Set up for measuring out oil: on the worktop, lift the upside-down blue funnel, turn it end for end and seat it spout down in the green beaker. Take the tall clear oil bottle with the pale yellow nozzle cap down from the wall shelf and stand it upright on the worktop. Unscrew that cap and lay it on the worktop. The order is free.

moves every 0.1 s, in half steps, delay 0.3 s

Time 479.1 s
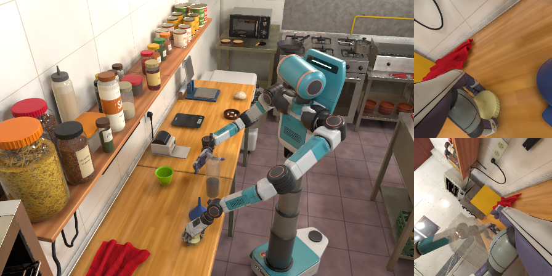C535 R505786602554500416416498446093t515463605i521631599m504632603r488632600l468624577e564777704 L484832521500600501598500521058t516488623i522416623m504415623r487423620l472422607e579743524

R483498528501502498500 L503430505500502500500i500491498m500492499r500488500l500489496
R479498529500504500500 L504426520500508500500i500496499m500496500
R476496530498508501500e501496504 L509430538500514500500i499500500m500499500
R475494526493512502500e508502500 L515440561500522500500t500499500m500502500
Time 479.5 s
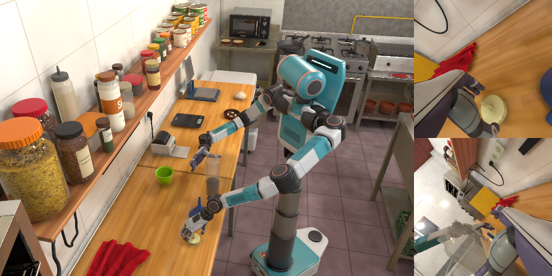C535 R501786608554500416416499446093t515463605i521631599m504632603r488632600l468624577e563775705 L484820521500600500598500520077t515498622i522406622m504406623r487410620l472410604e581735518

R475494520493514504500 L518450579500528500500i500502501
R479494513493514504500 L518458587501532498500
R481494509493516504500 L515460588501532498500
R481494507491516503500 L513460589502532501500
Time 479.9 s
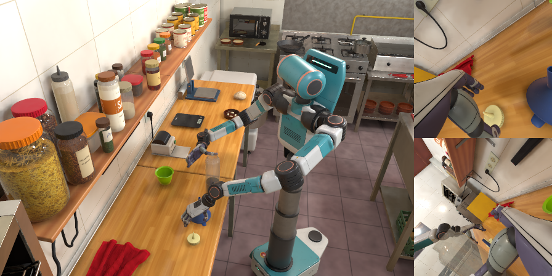C535 R495785614547498412412495453093t515463605i521631599m504632603r488632600l468624577e564776705 L487807533500600500600500505077t515498622i521406622m504406623r487407620l472407603e583725512

R483494509493514504500 L511462587502532501500
R486496506494512505500 L509468574501528498500
R488496505495510503500 L505476558500520500500
R493498502498506501500 L503486532500510500500
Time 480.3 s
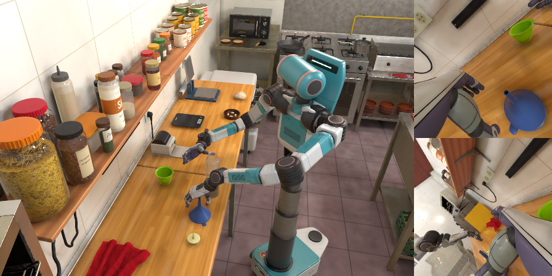C535 R490783615537494407407490464093t515463605i521631599m504632603r488632600l468624577e568779702 L490798553500600500598500480076t515497622i521407622m504407623r487407620l472407603e582720513

hold
hold
hold
hold
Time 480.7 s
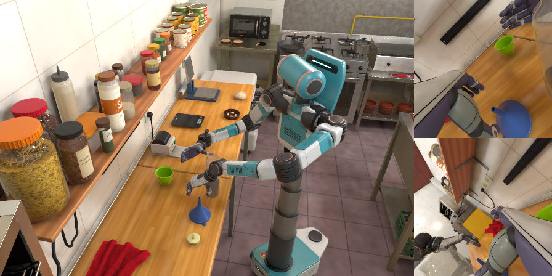C535 R488783616533493406406488468093t515463605i521631599m504632603r488632600l468624577e569781700 L490795561500600500596500471076t515497622i521407622m504407623r487407620l472407603e580718514

hold
hold
R504498499
R502498499
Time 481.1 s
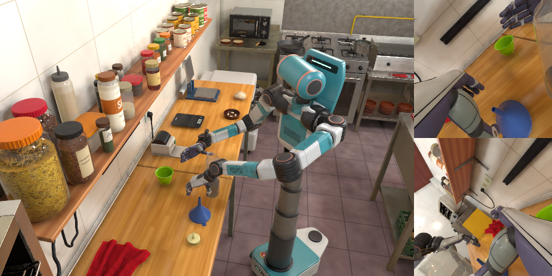C535 R488783616533493406406488468093t515463605i521631599m504632603r488632600l468624577e569781700 L490795560500600500596500471076t515497622i521407622m504407623r487407620l472407603e580718514

hold
hold
hold
L502512501t500497500i500503500m500504500r500502500l500503501
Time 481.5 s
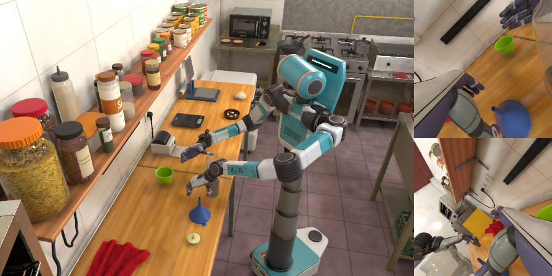C535 R488783615533493406406488468093t515463605i521631599m504632603r488632600l468624577e569781700 L490795560500600500596500471076t515497622i521407622m504407623r487407620l472407603e580718514

L502526501t500494500i500507501m500507500r500506500l500506502
L502540501t500491500i500509501m500510500r500509500l500508503
L500544500t500490500i500511500m500511500r500511500l500507502
L502546501t500492500i500511500m500511500r500511500l500506502
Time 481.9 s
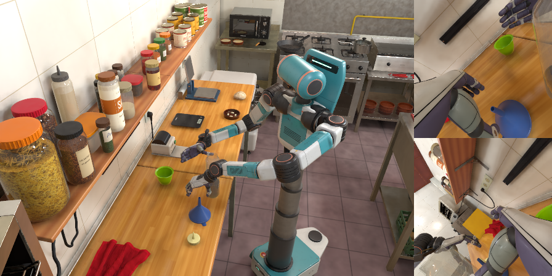C535 R488783616533493406406488468093t515463605i521631599m504632603r488632600l468624577e569781700 L490798561500600500596500471070t515495622i521410622m504410623r487409620l472410604e580720515

L502544501t500494500i500511500m500511500r500511500l500507502
L500536500t500495500i500505500m500510500r500511500l500508502
L500524500t500494500i500505500m500505500r500506500l500509501
Lt500493500i500505500m500504500r500504500l500505501
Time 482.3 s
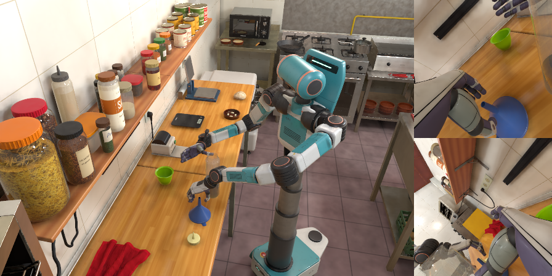C535 R488783616533493406406488468093t515463605i521631599m504632603r488632600l468624577e569781700 L491808561500600500596500471045t515484622i521424623m504424623r487423620l472419606e579726517

Lt500493500l500504500
L500498500t500494498i500505499m500504499
Lt500501500i500501500m500501500
Lt500499500i500501500m500501500r500502500l500502500
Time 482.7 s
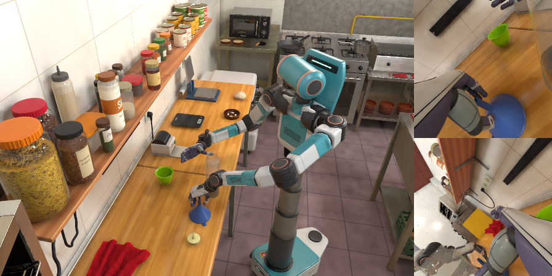C535 R489783616533493406406488468093t515463605i521631599m504632603r488632600l468624577e569781700 L490811561500600500596500471031t515477622i521430623m504431623r487430620l472427608e579728518

Lt500498501i500502500m500504500r500505500l500505500
Lt500496500i500504500r500506500l501507500
Lt500496500m500504500r500506500l501506500
Lt500496500i500503500m500504500r500506500l500505500
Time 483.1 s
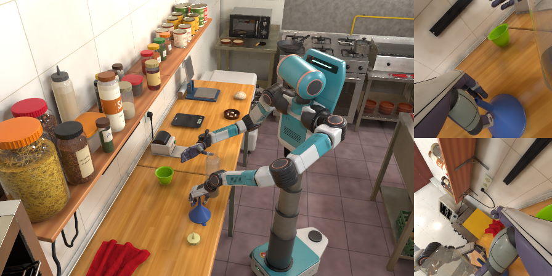C535 R488783616533493406406488468093t515463605i521631599m504632603r488632600l468624577e569781700 L490811561500600500596500471027t515475622i521433623m504433623r487433620l472430608e579728518

Lt500496500i500504499m500504500r500506500l500504500
Lt500496500m500504500r500506500l500504500
R501498502 L502498501t500496500m500504500r500506500l500504500
Lt500496500i500500501m500504500r500506500l500504500
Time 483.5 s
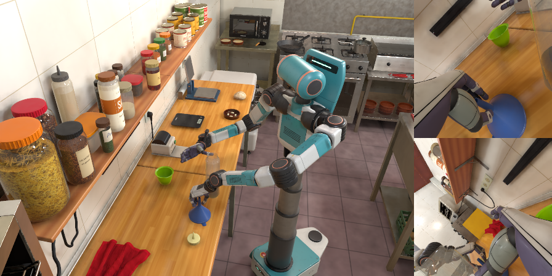C535 R488783615533493406406488468093t515463605i521631599m504632603r488632600l468624577e569781700 L490811561500600500596500471017t515470622i521437623m504439623r487441620l472438608e579728518

Lt500501500i500499501m500501500l500504500
Li500501500m500499500l500505499
Li500503500
hold
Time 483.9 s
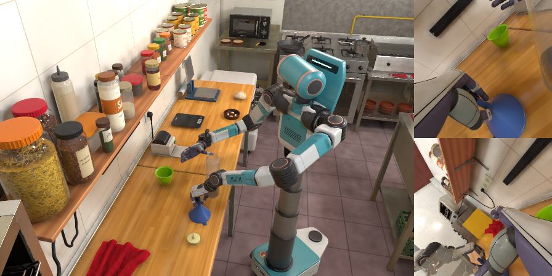C535 R488783616532493406406488469093t515463605i521631599m504632603r488632600l468624577e569781701 L490811561500600500596500471013t516468622i521438623m504442623r487448620l472443608e579728518

hold
Li500504499l500499500
Li500505499
Lt500491498i500503499m500502499r500498500l500498501
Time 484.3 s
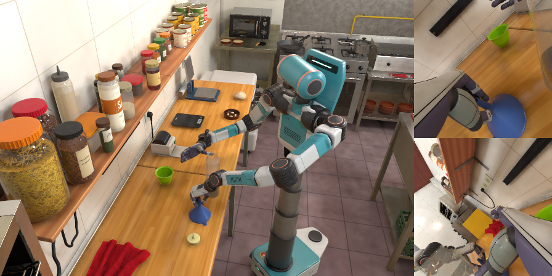C535 R488783616533493406406488468093t515463605i521631599m504632603r488632600l468624577e569781700 L490811561500600500596500471014t515469622i521440622m504440623r487448620l472446607e579728518

Lt501485496i499504499m500504499
Lt501488497i499503499m500503499
Lt502489497i499506498m500503499l500501500
Lt502488496i500509497m501504498r500501500
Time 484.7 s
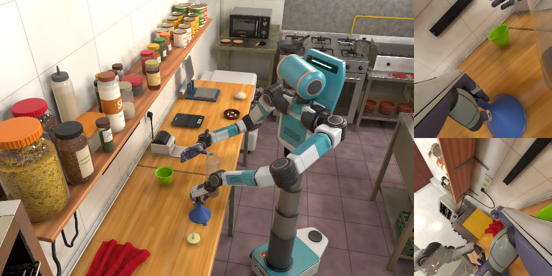C535 R488783616533493406406488468093t515463605i521631599m504632603r488632600l468624577e569781700 L490811561500600500596500471011t515467622i521441622m504442623r487447620l472444607e579728518

Lt502487495i500510497m501505498
hold
Rt500501501i500497503m500499502r500497502l501499502 L502496501
R496498499498502499500t500504503i500494505m500495505r500494505l501496505 L500482500
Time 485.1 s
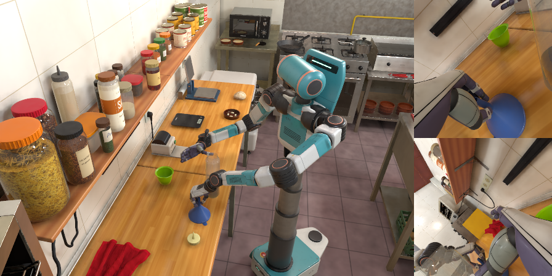C535 R488783616533493406406488468093t515463605i521631599m504632603r488632600l468624577e569781700 L490811561500600500596500471010t515466622i522441622m504442623r487447620l472445607e579728518

R490498499i500494506l501496505 L500464500502500501500
R486496498498502499500t500504503i500494505m500495505r500496504l501497504 L498444499508498502500
R486494498498504499500t500505503i500495504m500495504r500496504 L496432499516494503500
R486494498496504499500l501499502 L492438498524488503500
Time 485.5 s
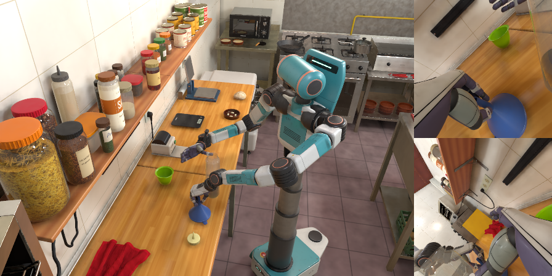C535 R487783616532492406406488469093t515466607i521626604m504628607r488627604l469621581e569781700 L490807561500600500596500471009t516466622i522441622m504442623r487448620l472445607e579726517

R482496497496504499500t500500499i500499501m499500500l501498503 L489456497530486505500
R480496498498504499500t500505503i500496502m500498501r500499501 L482468497532486504500
R482496499498504499500t500501500i501500500m500499501 L484472499534486504500
R484496499496504499500t500503502i500499501m500499501 L487474500534484504500
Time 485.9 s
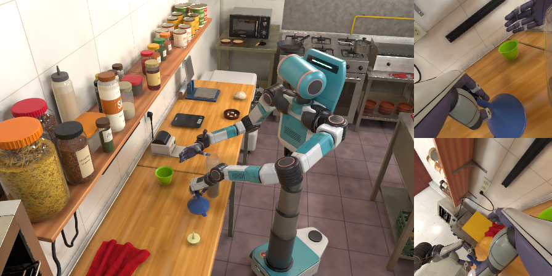C535 R483782615529489405405488472093t515470610i521621607m504624610r488624607l470619584e567782697 L489795561496599517598507479009t516466622i522441622m504442623r487448620l472445607e583723512

R484496497497504497500t500500501i500502499 L487474500534486504500
R483496495497502497500 L487476502535486502500
R483496495496502499500 L487476502534486500500
R483496495496504499500 L486474506534488500500
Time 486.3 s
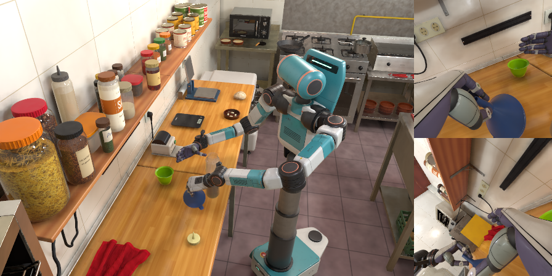C535 R479781614526487404404489475093t515472611i521620608m504623611r488623608l470617585e565783695 L485789562491591541599514493009t516466622i522441622m504442623r487448620l472445607e586728510

R483496495 L488474507535488500500
R483494495496502499500 L487476509535490500500
R482496497496502499500e494510477 L486476511535490500500
R483496495496502499500 L485476514536490498500
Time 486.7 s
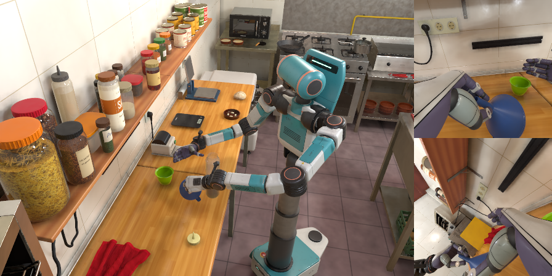C535 R475780613524484404403489477093t515472612i521621607m504623611r488623608l470617585e562784692 L481783563486577562599513506009t516466622i522441622m504442623r487448620l472445607e589734510

R483496495497502497500 L485474514537492496500
R483496495497502497500 L485474516537494496500
R483496495494502498500 L484476518537494496500
R483498495494502498500 L486476519535494496500
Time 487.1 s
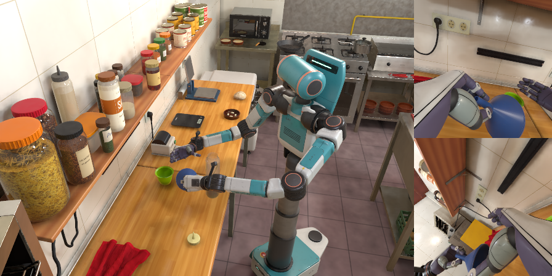C535 R471779612523481405403490479093t515472612i521621607m504623611r488623608l470617585e560785688 L478777567482558580598509516009t516466622i522441622m504442623r487448620l472445607e589743513

R483496495496502499500 L486476519535496496500
R487498494496502499500 L488478519530498497500
R491498495 L491484516524498497500e495524524
R494498498498500499500 L496490507513498498500e499518516
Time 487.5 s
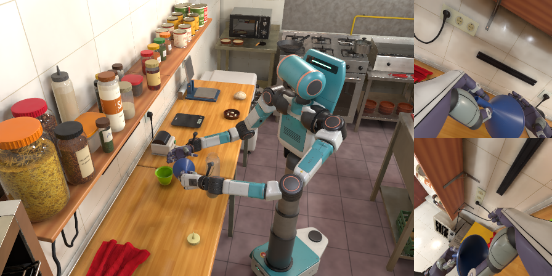C535 R467779611521477405402490480093t515472612i521621607m504623611r488623608l470617585e558785684 L474771571480535592598500521009t516466622i522441622m504442623r487448620l472445607e588750519

R500498500
hold
R502500501 L501500502
R499500498 L499500498
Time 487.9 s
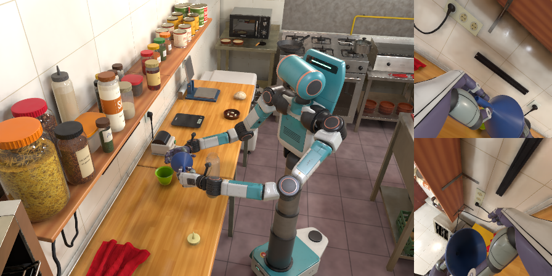C535 R465778610521475405402490481093t515472612i521621607m504623611r488623608l470617585e557785682 L473768573480525595597496522009t516466622i522441622m504442623r487448620l472445607e587753522

hold
hold
R502498501
L502498501
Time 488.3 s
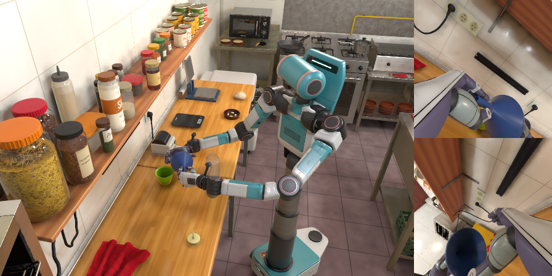C535 R465778610521475405402490481093t515472612i521621607m504623611r488623608l470617585e556785682 L473768573479525595597496522009t516466622i522441622m504442623r487448620l472445607e587753522

L501498502
R501498502
L502498501
hold
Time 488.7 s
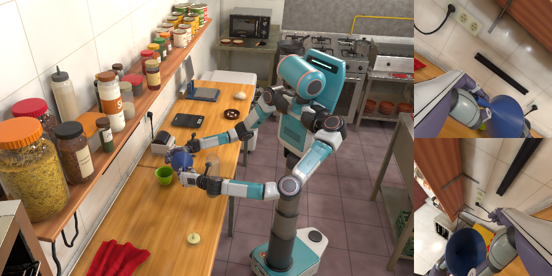C535 R465778610521475405402490481093t515472612i521621607m504623611r488623608l470617585e556785682 L473768573479525595597496522009t516466622i522441622m504442623r487448620l472445607e587753522

R502498492498500499500t500502503i500496503m500497503r500496503l501497504
R504494478496502499500t500505504i500498501m500499500
R508490465494502498500t500512507i500493503m500496501
R511488455492502498500t500499500i500498501m500498502
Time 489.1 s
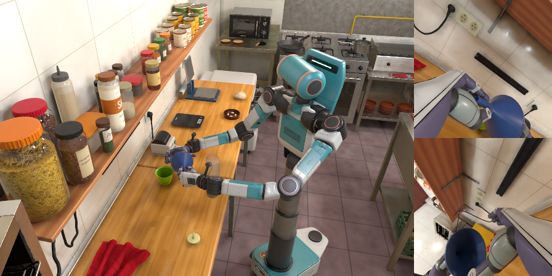C535 R465778610521475405402491481093t515473613i521620608m504622612r488622609l471617586e557786682 L473768573479525595597496522009t516466622i522441622m504442623r487448620l472445607e588753522

R512486453494502498500t500503502m500499501
R510484453496500499500t501512505i500494503m500496502
R508486461498500499500t500497498i500501500m500499501 Lt502488496m500505498
R507490471t500501500i500499500m500498501e498502493
